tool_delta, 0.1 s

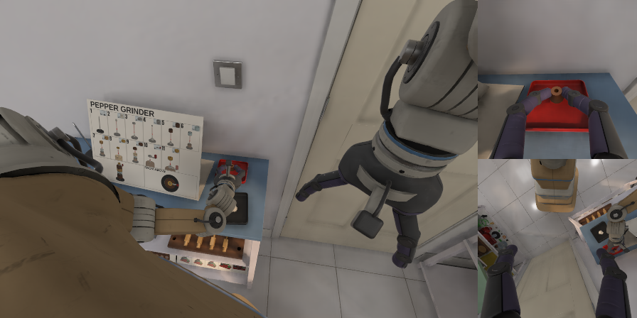R 155 306 142, 0 100 0, -75 0 66, 126, tips 0 -74 146, 0 74 147. L -27 671 537, 10 43 90, 99 0 -12, 13, tips 0 13 146, 0 -16 146. Base. Head 41 49. Camera 712, 0 76 65, 100 0 0

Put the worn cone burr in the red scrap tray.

R500500500500500500500 L500500500500500500487t500495498i500507497 B500500500
